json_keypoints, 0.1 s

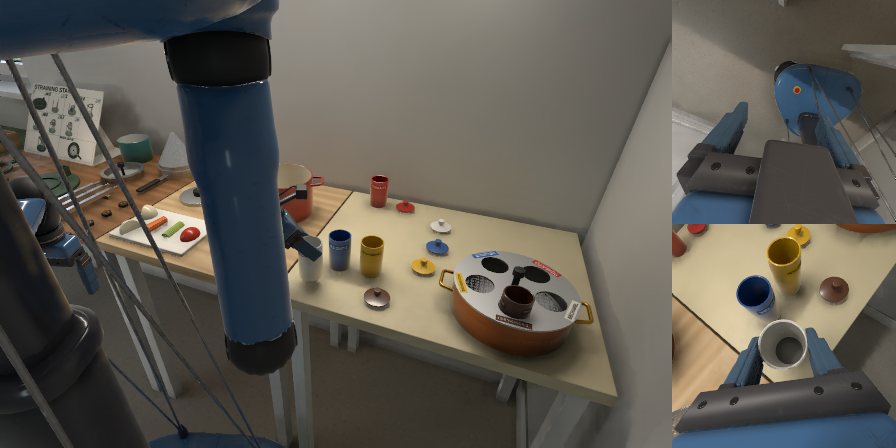R 340 -275 113, 29 -57 -77, -89 -45 -1, 57. L 231 248 63, 0 0 -100, 0 -100 0, 94. Base. Camera -376 -369 627, 85 4 -53, 5 -100 1
{"right": {"points": [304.6, -206.9, 205.7, 374.1, -257.5, 113.5, 305.5, -292.4, 113.1]}, "left": {"points": [231.4, 247.4, 182.7, 231.0, 190.7, 62.5, 231.2, 304.7, 62.8]}, "base": [0.0, 0.0, 0.000]}

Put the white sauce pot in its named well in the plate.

{"right": {"points": [306.1, -212.5, 247.4, 371.1, -267.0, 156.2, 311.0, -296.9, 155.9]}, "left": {"points": [231.3, 247.4, 182.7, 231.0, 190.7, 62.5, 231.1, 304.7, 62.8]}, "base": [0.0, -0.1, 0.000]}
